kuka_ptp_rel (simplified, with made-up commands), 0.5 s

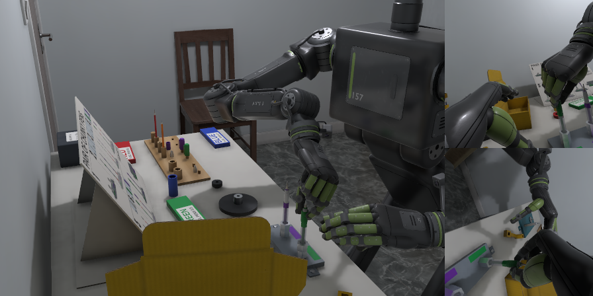R joints 66 18 -77 118 47 -66 -8, 395 96 121, 49 4 -87, -8 100 0, 2, tips 15 35 125, 16 59 125, 6 44 68, -10 40 61, -20 39 56. L joints -14 13 23 127 83 -58 -26, 397 201 122, 42 -67 -61, -74 14 -66, 96, tips 15 12 123, 21 -106 124, 4 -106 125, -13 -107 122, -28 -104 102. Torso joints 393. Base. Camera 967 656 600, -51 -76 -40, -83 56 -1

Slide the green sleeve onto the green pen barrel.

R: PTP_REL {A1 -0.08, A2 0.21, A3 -0.02, A4 0.14, A5 -0.02, A6 0.08, A7 -0.05}
R: GRIP(10.9)
R: SET_thumb({thumb_x -1.4, thumb_y -12.1, thumb_z 1.6})
R: SET_index({index_x -1.1, index_y 10.7, index_z 2.0})
R: SET_ring({ring_x 0.1, ring_y 0.0, ring_z 1.2})
R: SET_little({little_x -0.4, little_y -0.8, little_z 0.9})
